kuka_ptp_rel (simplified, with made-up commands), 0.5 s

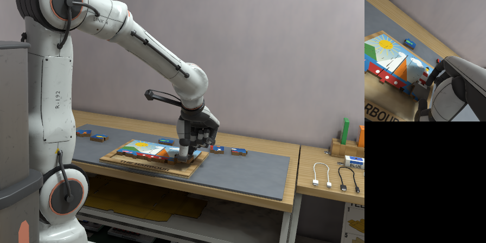R joints 27 -6 125 24 36 -59, 536 -152 34, 1 1 -100, 100 -1 1, 23, tips 24 37 155, 24 98 156, 9 64 89, -15 61 79, -31 59 72. Torso joints 310. Base. Camera -592 -445 434, 93 27 -24, 29 -95 8

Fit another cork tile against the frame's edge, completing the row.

PTP_REL {A1 -0.33, A2 0.35, A3 0.25, A4 -0.05, A5 -1.09, A6 0.37}
GRIP(7.6)
